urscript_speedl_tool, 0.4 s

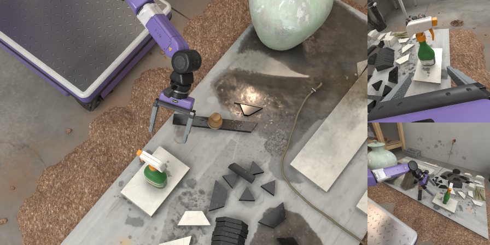R -46 1519 619, -23 72 -65, -94 0 34, 109. Camera 1731, 0 92 40, 100 0 0

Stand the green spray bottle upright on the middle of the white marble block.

halt
